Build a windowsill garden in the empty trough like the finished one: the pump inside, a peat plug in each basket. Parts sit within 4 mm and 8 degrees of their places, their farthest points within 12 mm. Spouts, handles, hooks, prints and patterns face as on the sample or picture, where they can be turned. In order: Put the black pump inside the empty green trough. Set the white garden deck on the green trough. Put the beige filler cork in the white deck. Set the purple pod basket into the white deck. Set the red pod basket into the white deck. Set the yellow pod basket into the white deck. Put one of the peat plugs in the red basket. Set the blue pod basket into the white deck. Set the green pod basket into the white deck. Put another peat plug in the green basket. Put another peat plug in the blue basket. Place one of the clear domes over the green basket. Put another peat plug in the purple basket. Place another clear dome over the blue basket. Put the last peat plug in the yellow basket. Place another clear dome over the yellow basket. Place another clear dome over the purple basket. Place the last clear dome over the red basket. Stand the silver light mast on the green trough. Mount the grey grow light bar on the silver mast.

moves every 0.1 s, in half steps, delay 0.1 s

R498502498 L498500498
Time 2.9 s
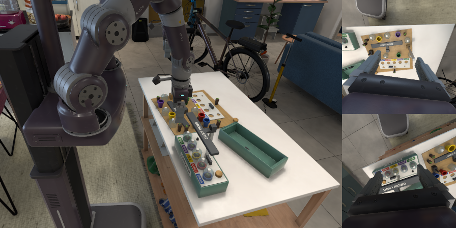C535 R516632438499600499490501599094e489516415 L502612549500600500490500600094e469509509

B500501503
B499502513
B498504525
B497507538
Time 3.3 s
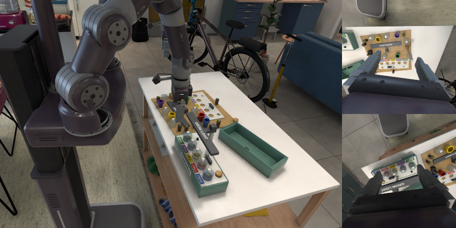C535 R515633442499600499486501599094e489516418 L498612552500600500486500599094e466509511

B496510549
B495511558
B494512566
B494513573
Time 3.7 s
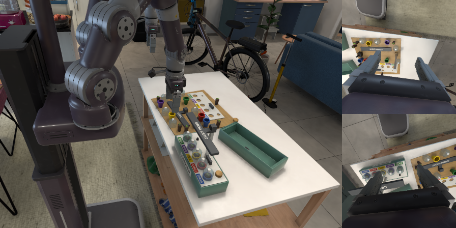C535 R508633460499600499470501595094e487516432 L473612566500600500470500595094e448509521

B493514576
B493514578
B493514578
B494513574
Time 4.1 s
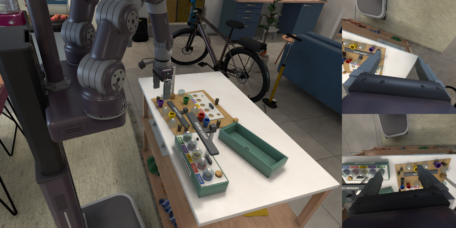C535 R494633483500600499449501586094e480516451 L435612578500600500449500586094e422509528

B494512568
B495511562
B495510554
B496508544
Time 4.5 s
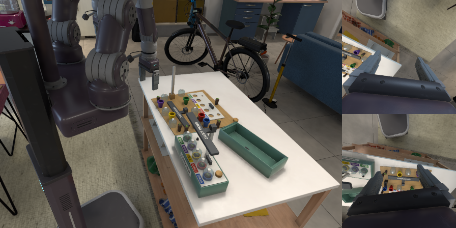C535 R479633498500600499434501575094e471516464 L404612581500600500434500575094e400509529

B497506532
B499504519
B500501508
B502499510
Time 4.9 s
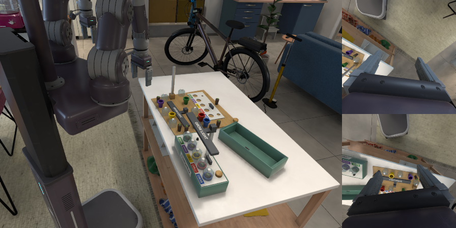C535 R473632503500600499429501570094e468516468 L392612580500600500429500571094e393509529

B504496521
B506494536
B507493549
B509492559
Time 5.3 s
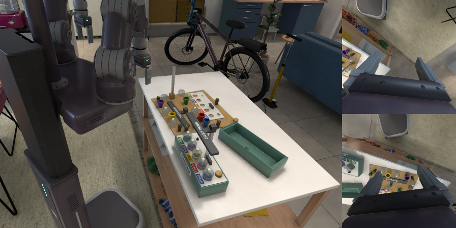C535 R470633509500600499422501563094e468516474 L382612578500600500423500563094e387509526

B511491567
B512490573
B512490574
B512489574
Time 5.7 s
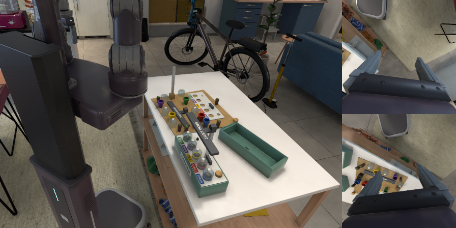C535 R459633521500600499410501543094e466516485 L358612567500600500410500543094e376509519

B512490571
B511491566
B509492557
B507493546
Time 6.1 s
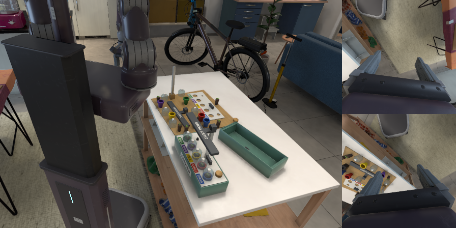C535 R450633527501600499404501527094e462516494 L342612556500600500404500528094e367509510

B505495534
B503497520
hold
hold
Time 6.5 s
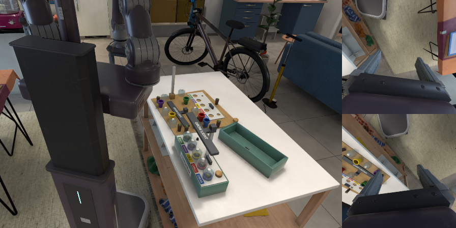C535 R446633530501600499402501521094e460516497 L336612551500600500402500521094e364509507

hold
hold
R502504498 L502504498
R502516498e502510496 L502514498e502512498
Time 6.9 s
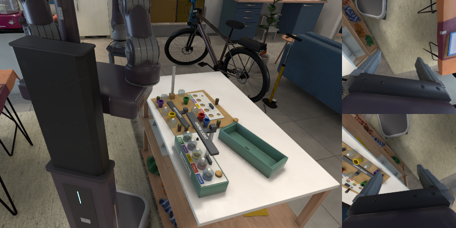C535 R446633530501600499402501521094e460516497 L336613551500600500402500521094e364510507

R502532498e502528496 L502532496e502530496
R502546496e500540496 L502546496e500542498
R502552496e500544500 L502552498e500544500
R500552498e500544500 L502550498e500544500
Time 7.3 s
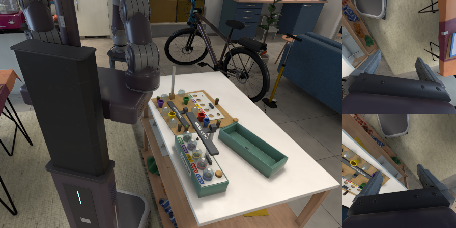C535 R446641529501600499402501521094e460525498 L336621551500600500402500521094e364518508

R500544498e502540496 L500542498e502540496
R502528498e505526488 L502526496e504530492
L502510496
hold
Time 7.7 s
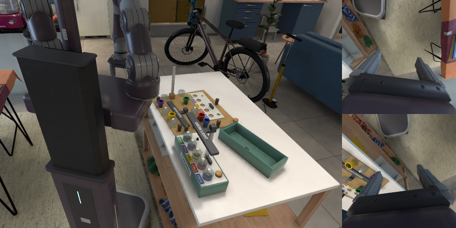C535 R446648529501600499402501521094e460531497 L336627551500600500402500521094e364524507

hold
hold
R500502498
R502496496500500500460
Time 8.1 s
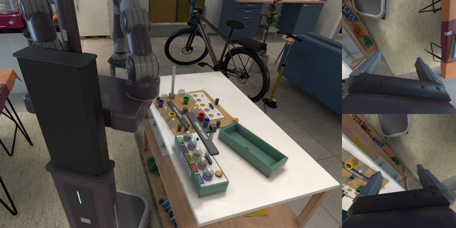C535 R446648530501600499402501521094e460531497 L336627551500600500402500521094e364524507

R504484496500502500460
R520478493500510500460
R551478483498524500472
R584484472498540500500
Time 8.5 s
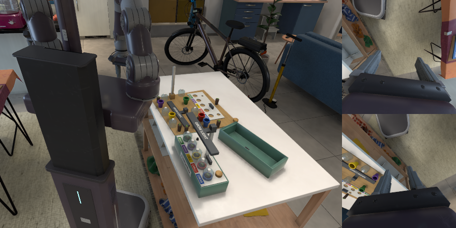C535 R451643528501600499404501529027e464528494 L336627551500600500402500521094e364524507

R606490467498556498500
R614496464496566496500
R612498464496570496500
R606500465496570496500
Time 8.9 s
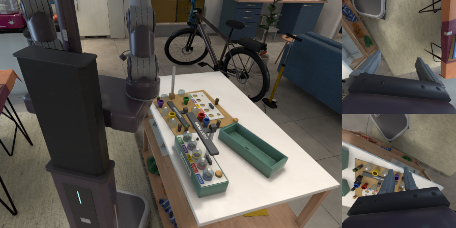C535 R473641521500600496427503568027e476523491 L337627551500600500402500521094e364524507

R602502467496572494500
R598502469494572494500
R596502471496570492500
R594502471496570492500
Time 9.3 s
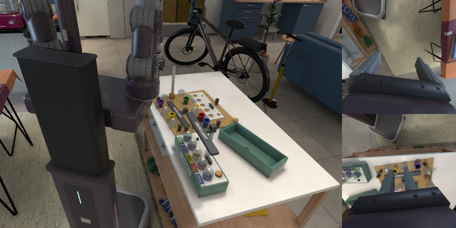C535 R496641515501600493477507597027e488523489 L336627551500600500402500521094e364524507

R594502469496572492500
R594504469496572492500
R594506471497570490500
R594508471497570490500
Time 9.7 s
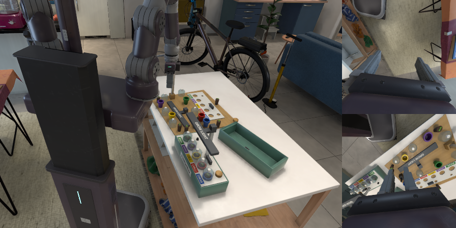C535 R515642509502599490529509595027e499523486 L336627551500600500402500521094e364524507

R594514469497572490500
R596522471497570488500
R596534471497570488500
R592550471497570488500
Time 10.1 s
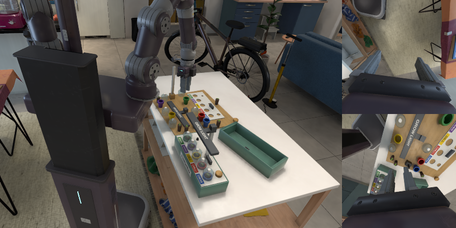C535 R533646503502599487568509572027e511528486 L336627551500600500402500521094e364524507

R586570472497570486500
R569588477497566486500
R547598484499556488500 L500502498
R526594491501544490500
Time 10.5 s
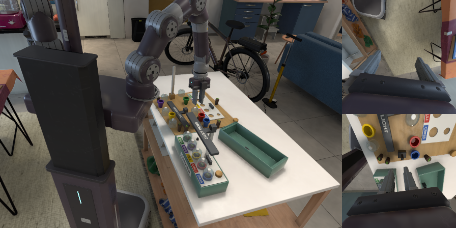C535 R547663499502598483594503533027e526543490 L337627551500600500402500521094e364524507

R510572495500524494500
R502544498500510496500
hold
R498506498
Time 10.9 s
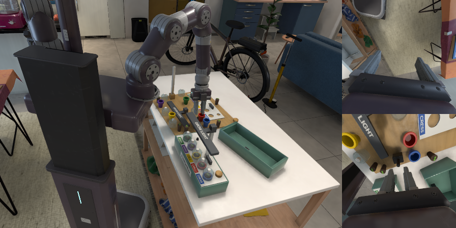C535 R548673499503598482598501521027e530551493 L337627551500600500402500521094e364524507

hold
hold
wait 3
R500504498
hold
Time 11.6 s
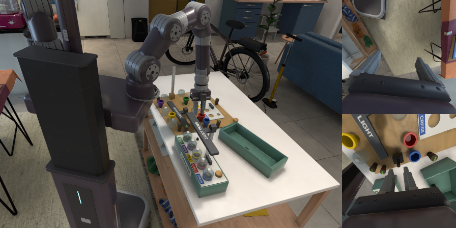C535 R548673498503598482598500522027e530552493 L337627551500600500402500521094e364524507

hold
hold
R500514498
R500530498
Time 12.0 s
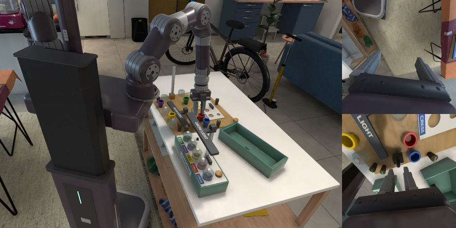C535 R548674498503598482598500522027e530553494 L337627551500600500402500521094e364524507

R500540498e513526515 Le502498496
R500542498
R500534498
R498522498
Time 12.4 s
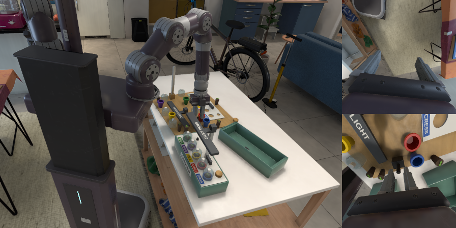C535 R548682498503598482598501522027e533559496 L337627551500600500402500521094e364525507

R498510498
hold
hold
hold
R500502498500500500481
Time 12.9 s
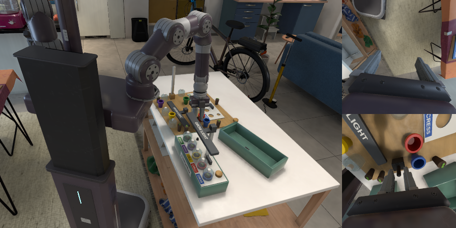C535 R548683498503598482598500522027e533560496 L337627551500600500402500521094e364525507

hold
hold
hold
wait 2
R500494498
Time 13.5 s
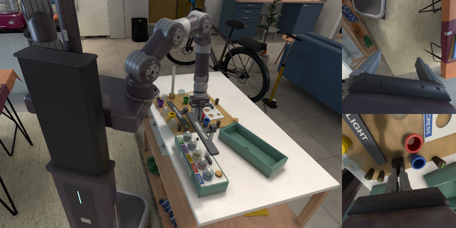C535 R548683498503598482598501522010e533560496 L337627551500600500402500521094e364525507

R500478498
R504456494500492500500
R511430489500478500500
R525420471500464500500
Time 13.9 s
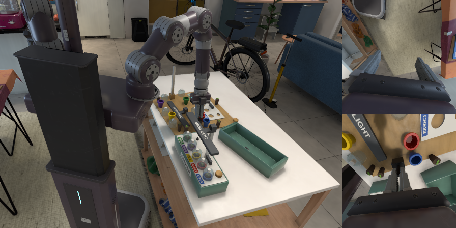C535 R550671497505598483595500532010e531552493 L337627551500600500402500521094e364525507

R548424452500454500500
R567438435500444500500
R582456426500438498500
R590472420498432498500
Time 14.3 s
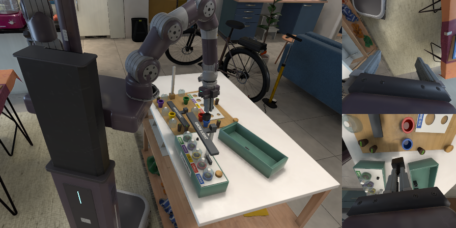C535 R562660486511599487577500563010e533540479 L337627551500600500402500521094e364525507

R590484418498430500500
R586494418498430500500
R586498420500430498500
R586500418498428498500
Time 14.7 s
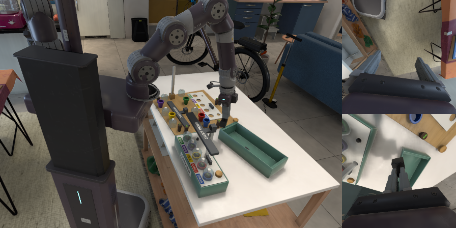C535 R583658467516599496530499595010e541540464 L337627551500600500402500521094e364525507

R586500418498428498500
R588502418498430498500
R590502416500430498500
R590504414500434498500
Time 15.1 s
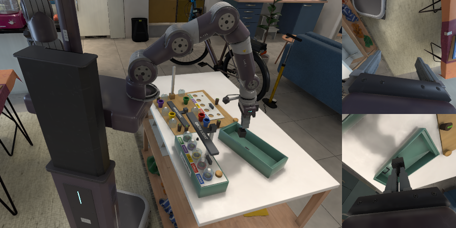C535 R599658453516599503485499599010e549546450 L337627551500600500402500521094e364525507

R588506414498438498500
R580512422498448498500
R567518433500460498500
R548524454500474498500
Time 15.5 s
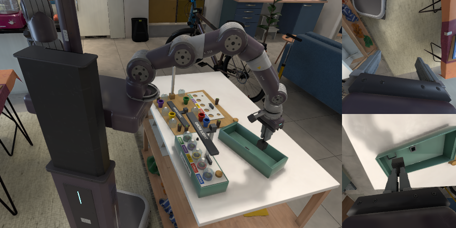C535 R617660435513599510447498585010e555560438 L337627550500600500402500521094e364525507

R523530477498486498500
R506526492
hold
R498504500
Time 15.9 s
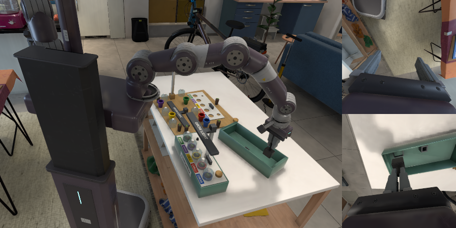C535 R619664434513599510444500583010e557566436 L337627551500600500402500521094e364525507

hold
hold
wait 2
R496500502
hold
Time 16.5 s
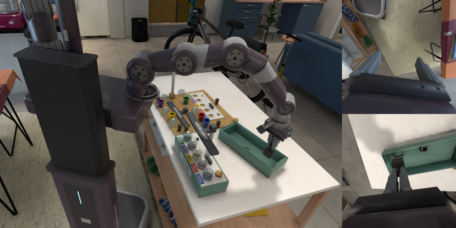C535 R619664434513599510444500583010e557566436 L337627551500600500402500521094e364525507

hold
hold
R496510500
R494522500
R496538500
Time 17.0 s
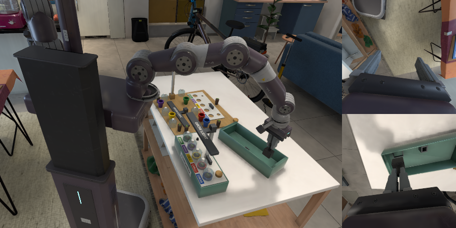C535 R619666434513599510444500583010e557567436 L337627551500600500402500521094e364525507

R498546500
R498552500
R500548500
R498538500
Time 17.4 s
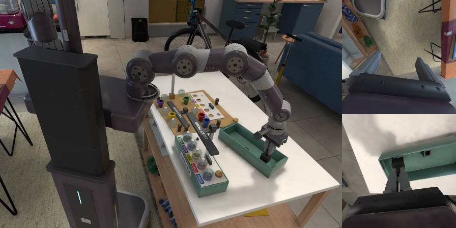C535 R618676434513599510444499583010e559575436 L337627551500600500402500521094e364525507

R498524500
R498510498
hold
R498500500
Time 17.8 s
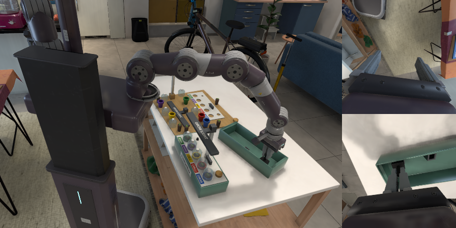C535 R618680434513599510444499583010e560578436 L337627551500600500402500521094e364525507

hold
hold
R500504498
R500510498
R500514498
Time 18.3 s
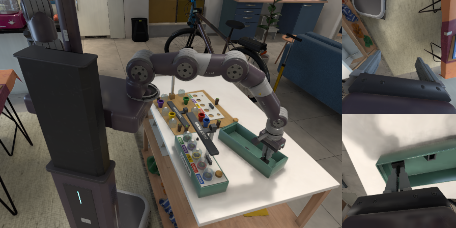C535 R619681434513599510444500583010e560579436 L337627551500600500402500521094e364525507

R500516498
R498514498
R498512500
hold
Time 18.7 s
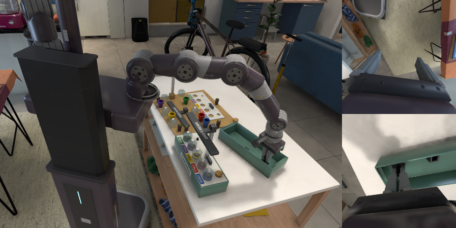C535 R619684434514599510444500583010e560582436 L337627551500600500402500521094e364525507

hold
hold
R498500500500500500520
hold
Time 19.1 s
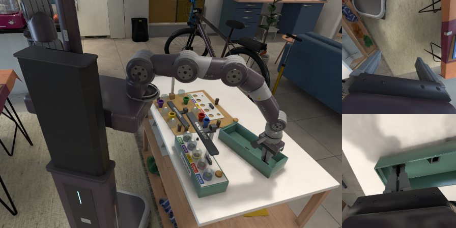C535 R619684434514599510444500583015e560582436 L337627551500600500402500521094e364525507

hold
hold
R500492498
R500476498
R496460508500496500500
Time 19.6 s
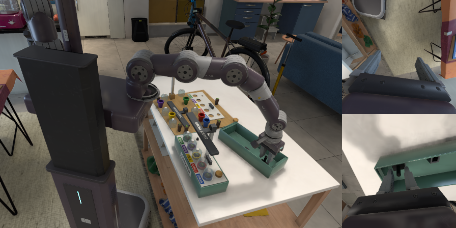C535 R619683434513599510444500583030e560580436 L337627551500600500402500521094e364525507

R487448525498492500500
R477448553498484500500
R466462586498476502500
R456476610498470504500
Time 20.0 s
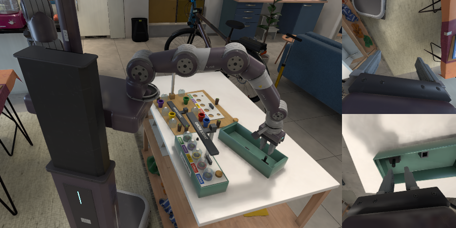C535 R616672442513599510437501578030e558567442 L337627550500600500402500521094e364525507

R452486620498464502500
R452494620500460502500
R452498622500458504500
R450500622500458504500
